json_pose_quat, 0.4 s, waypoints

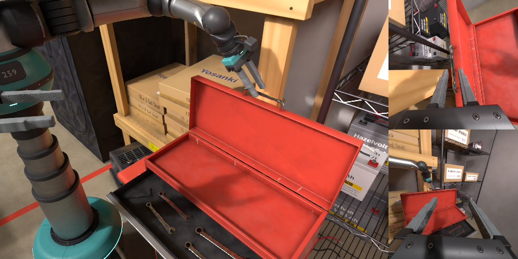R 384 -9 1144, 53 84 -7, 85 -53 2, 80. L 479 509 1014, 42 37 -83, -1 -91 -41, 24. Camera 828 -111 1376, -57 57 -59, 72 70 -1
{"right": {"position": [0.384, -0.009, 1.144], "rotation": [0.324, -0.637, -0.359, -0.600], "gripper": 0.080}, "left": {"position": [0.479, 0.509, 1.014], "rotation": [0.203, -0.955, 0.049, -0.212], "gripper": 0.024}}

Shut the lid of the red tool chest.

{"right": {"position": [0.383, -0.009, 1.144]}, "left": {"position": [0.486, 0.514, 1.001]}}
